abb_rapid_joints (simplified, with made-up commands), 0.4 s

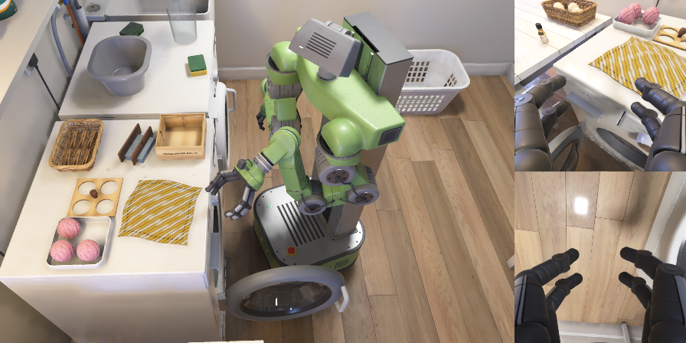R joints 104 -31 41 94 135 128 40, 9 -481 421, 0 -3 -100, 99 -17 0, 50, tips 18 -33 146, 18 33 147, -18 33 147, -18 -33 146. L joints -19 -40 97 110 20 -134 147, 446 200 920, 86 22 -46, 24 -97 0, 86, tips 18 51 147, 18 -51 147, -18 -51 147, -18 51 146. Torso joints 352. Base. Camera 585 845 1914, -22 -57 -79, -93 36 0
T_ROB_R: MoveAbsJ [104.2,-30.6,40.9,93.7,134.6,127.8,40.1], v10, fine, tool0;
T_ROB_R: g_MoveTo 50.4;
T_ROB_R: Set_thumb [18.4,-33.5,146.4];
T_ROB_R: Set_index [18.4,32.9,146.9];
T_ROB_R: Set_middle [-18.4,32.9,146.9];
T_ROB_R: Set_ring [-18.4,-32.8,146.3];
T_ROB_L: MoveAbsJ [-18.8,-40.2,96.9,109.6,19.8,-134.1,147.4], v10, fine, tool0;
T_ROB_L: g_MoveTo 85.7;
T_ROB_L: Set_thumb [18.1,51.0,146.9];
T_ROB_L: Set_index [18.4,-50.7,146.8];
T_ROB_L: Set_middle [-18.4,-50.8,146.5];
T_ROB_L: Set_ring [-18.4,51.4,146.4];
Set_torso [351.9];
Set_base [0.0,0.0,0.0];

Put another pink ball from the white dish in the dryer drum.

T_ROB_R: g_MoveTo 50.6;
T_ROB_R: Set_index [18.4,33.2,147.0];
T_ROB_R: Set_middle [-18.4,33.3,147.0];
T_ROB_R: Set_ring [-18.4,-33.5,147.0];
T_ROB_L: MoveAbsJ [-8.9,-15.6,95.6,82.1,28.1,-127.7,141.3], v300, fine, tool0;
T_ROB_L: g_MoveTo 86.1;
T_ROB_L: Set_thumb [18.1,51.1,146.9];
T_ROB_L: Set_index [18.4,-51.0,146.8];
T_ROB_L: Set_middle [-18.4,-51.2,146.4];
T_ROB_L: Set_ring [-18.4,51.7,145.8];
Set_base [-0.1,-0.1,0.0];
